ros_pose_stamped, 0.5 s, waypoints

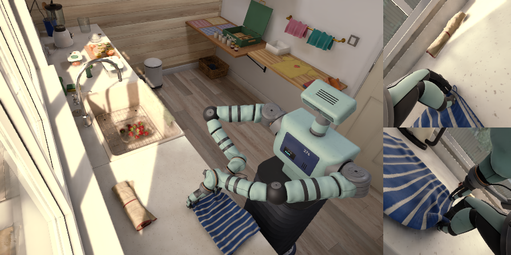R 389 -155 931, 14 0 -99, 99 0 14, 1, tips 13 29 105, 17 42 105, 4 43 106. L 522 -157 924, -5 0 -100, -100 4 5, 14, tips 14 -31 102, 18 -58 104, 4 -58 104. Base. Camera 938 397 2063, -41 -62 -67, -86 51 6
right_pose: {position: {x: 0.3891, y: -0.1553, z: 0.9315}, orientation: {x: 0.704, y: 0.706, z: 0.051, w: 0.051}}
right_gripper: {position: 0.0007}
right_thumb: {thumb_x: 0.0129, thumb_y: 0.0293, thumb_z: 0.1053}
right_index: {index_x: 0.0171, index_y: 0.0419, index_z: 0.1053}
right_middle: {middle_x: 0.0041, middle_y: 0.0432, middle_z: 0.1056}
left_pose: {position: {x: 0.5224, y: -0.1566, z: 0.9236}, orientation: {x: 0.694, y: -0.720, z: -0.018, w: 0.017}}
left_gripper: {position: 0.0140}
left_thumb: {thumb_x: 0.0136, thumb_y: -0.0311, thumb_z: 0.1019}
left_index: {index_x: 0.0178, index_y: -0.0580, index_z: 0.1042}
left_middle: {middle_x: 0.0035, middle_y: -0.0575, middle_z: 0.1041}
base: {forward: 0.0000, left: 0.0000, turn_left: 0.000}

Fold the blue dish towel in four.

right_pose: {position: {x: 0.3891, y: -0.1554, z: 0.9314}, orientation: {x: 0.704, y: 0.706, z: 0.050, w: 0.051}}
right_gripper: {position: 0.0000}
right_thumb: {thumb_x: 0.0153, thumb_y: 0.0537, thumb_z: 0.0956}
right_index: {index_x: 0.0162, index_y: 0.0269, index_z: 0.0981}
right_middle: {middle_x: 0.0042, middle_y: 0.0350, middle_z: 0.1015}
left_pose: {position: {x: 0.5301, y: -0.1565, z: 0.9232}, orientation: {x: 0.694, y: -0.720, z: -0.018, w: 0.017}}
left_gripper: {position: 0.0141}
left_thumb: {thumb_x: 0.0129, thumb_y: -0.0254, thumb_z: 0.1039}
left_index: {index_x: 0.0178, index_y: -0.0568, index_z: 0.1046}
left_middle: {middle_x: 0.0035, middle_y: -0.0565, middle_z: 0.1047}
base: {forward: -0.0001, left: 0.0000, turn_left: 0.000}
